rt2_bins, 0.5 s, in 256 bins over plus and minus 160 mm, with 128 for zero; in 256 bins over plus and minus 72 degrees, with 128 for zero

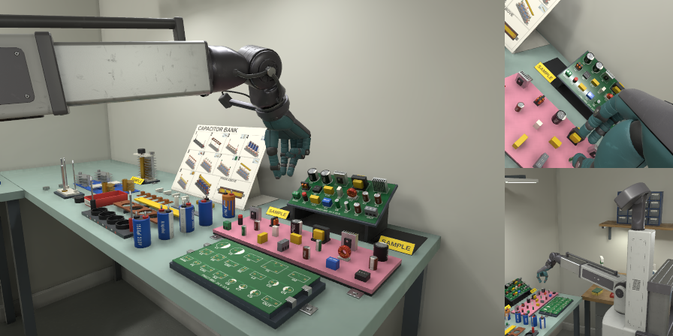R 790 -106 185, 0 -3 -100, 97 23 -1, 21, tips 15 30 122, 24 66 123, 6 66 123, -9 31 78, -18 32 70. Base. Camera 309 -566 312, 64 75 -18, 76 -65 0

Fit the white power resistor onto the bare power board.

0 165 180 51 131 129 117 195 128 128 128 128 128 128 128 128 128 128 128 128 128 128 128 128 128 128
